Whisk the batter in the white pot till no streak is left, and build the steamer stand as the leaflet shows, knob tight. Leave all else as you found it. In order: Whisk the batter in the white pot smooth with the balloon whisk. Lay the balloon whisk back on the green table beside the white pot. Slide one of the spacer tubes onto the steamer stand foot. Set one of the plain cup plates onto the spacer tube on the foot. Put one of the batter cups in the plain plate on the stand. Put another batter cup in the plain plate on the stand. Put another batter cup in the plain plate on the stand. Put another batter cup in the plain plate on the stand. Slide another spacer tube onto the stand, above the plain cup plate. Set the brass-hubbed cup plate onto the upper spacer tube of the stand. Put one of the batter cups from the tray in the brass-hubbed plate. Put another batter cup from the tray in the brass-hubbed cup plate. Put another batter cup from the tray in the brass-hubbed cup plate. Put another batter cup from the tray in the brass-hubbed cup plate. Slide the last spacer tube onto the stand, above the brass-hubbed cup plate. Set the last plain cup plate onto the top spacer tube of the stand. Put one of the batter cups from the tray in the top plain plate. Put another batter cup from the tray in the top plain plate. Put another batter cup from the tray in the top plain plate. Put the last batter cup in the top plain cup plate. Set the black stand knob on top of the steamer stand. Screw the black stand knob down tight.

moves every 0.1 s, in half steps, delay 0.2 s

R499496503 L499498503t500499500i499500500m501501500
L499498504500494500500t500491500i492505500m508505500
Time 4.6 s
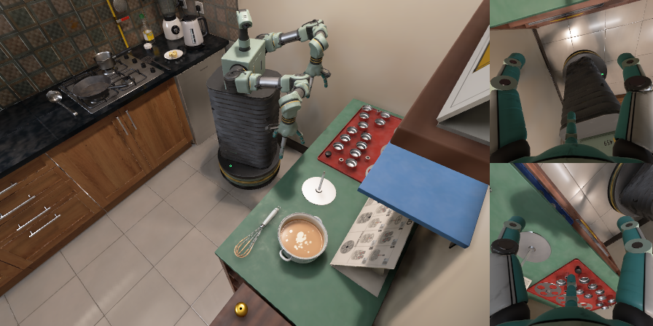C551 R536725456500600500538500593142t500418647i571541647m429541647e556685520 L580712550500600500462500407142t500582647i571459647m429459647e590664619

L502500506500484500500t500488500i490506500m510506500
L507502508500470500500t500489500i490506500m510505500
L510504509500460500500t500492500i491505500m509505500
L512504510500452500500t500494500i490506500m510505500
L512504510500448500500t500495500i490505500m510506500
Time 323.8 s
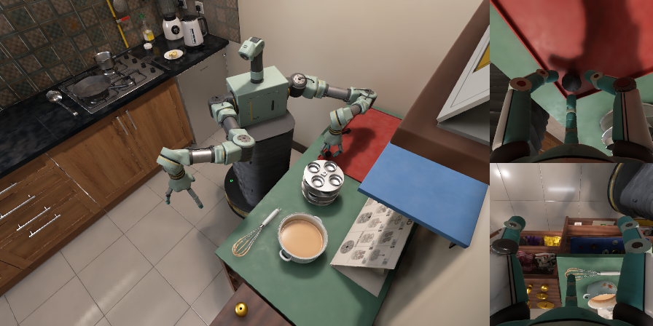C551 R426724388500600500594500535142t500418647i571541647m429541647e486685417 L598763473500600500578500438047t500532647i527484646m473484647e645715523

Lt500488500i490506500m510506500
L498498501t500494498i493504498m508504498
Lt500497500i498501500m502501500
Lt500499500i498501500m501501500
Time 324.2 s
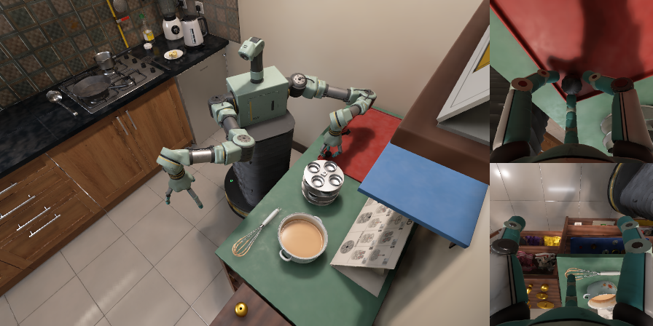C551 R426724388500600500594500535142t500418647i571541647m429541647e486685417 L598763473500600500578500438033t500524647i522487647m478487647e645715523

Lt500490497i490506496m511507496
Lt500485494i483510492m517510492
Lt500489495i487508494m514508493
L499494503t500488495i486508493m515509492
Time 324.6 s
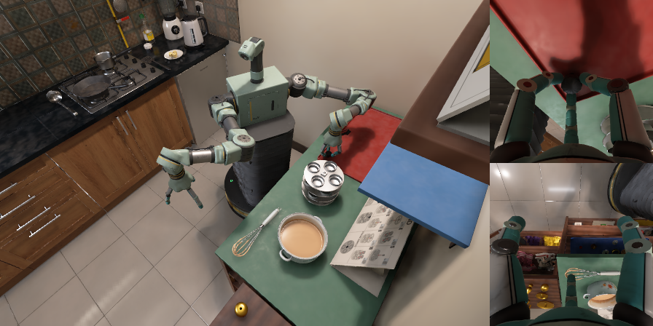C551 R426724388500600500594500535142t500418647i571541647m429541647e486685417 L598763473500600500578500438028t500522646i519489646m481489646e645716523

L498476501t500487494i485509492m517510491
L498452501m516510491
L497424497500496500500
L495404491500490500500
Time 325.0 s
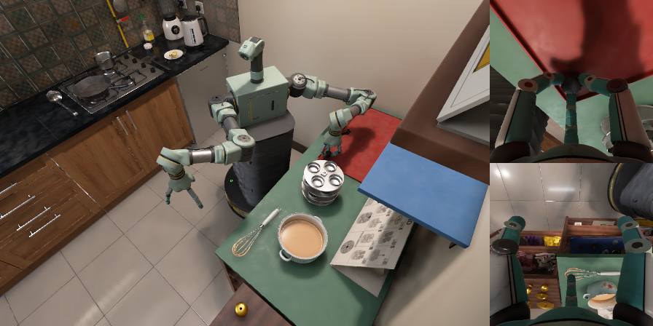C551 R426724388500600500594500535142t500418647i571541647m429541647e486685417 L598762473500600500578500438027t500521646i518489646m481489646e645714523

L491398480500476500500
L485402469500464500500
L481414460500454500500t500486494i483509491m517510491
L480424456500450500500
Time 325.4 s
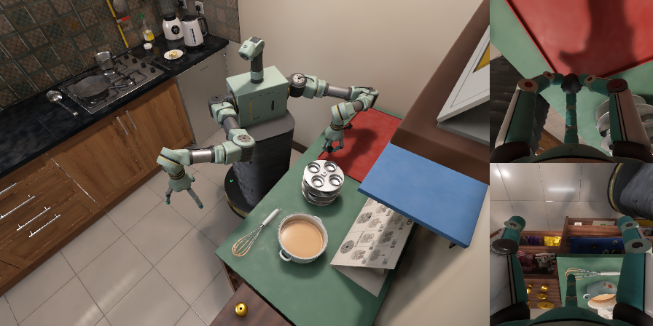C551 R426724388500600500594500535142t500418647i571541647m429541647e486685417 L597749471500600500582500443027t500521646i518489646m481489646e645708517

L478430453500448500500i483510491m518511490e480458433
L478434453500446500500e479452437
Re500504500 L476438451500446500500t500485493i482510490e479446442
L477440449500446500500m519511489e475444443
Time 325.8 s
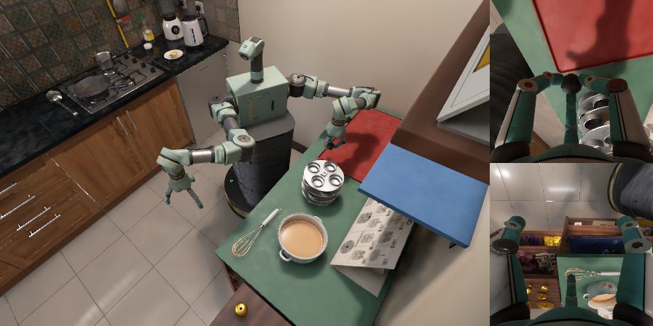C551 R426725388500600500594500535142t500418647i571541647m429541647e486685417 L595738464500600500594500465026t500521646i518489646m481489646e643702508

L476442447500448500500e474446446
L476444445500448500500e471452444
L476450445500448500500t500484492i481511489m520512488e470456447
L475454443500446500500i480511489e468458448
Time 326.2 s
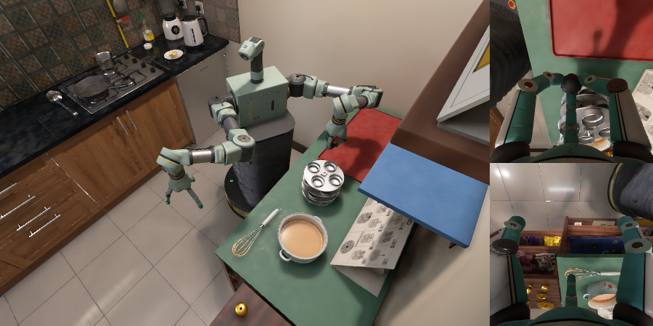C551 R426724388500600500594500535142t500418647i571541647m429541647e486685417 L591729456500600500600500492026t500521646i518489645m481489646e639694500

L474458441498446501500e466464448
L474462439498446501500m521513487e464464449
L472466436498448501500e463466450
L472470436500448500500t500483492i479512488
